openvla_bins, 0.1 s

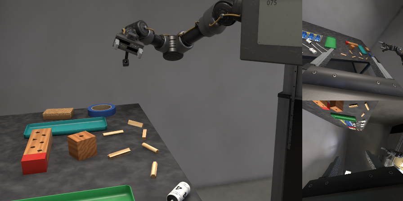R -81 -178 1191, 6 38 -92, 92 33 19, 77. L 376 -107 747, -97 13 18, 10 -45 89, 110. Camera 418, -3 -96 -27

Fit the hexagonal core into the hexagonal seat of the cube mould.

132 141 113 133 128 126 86 128 128 128 128 128 128 255
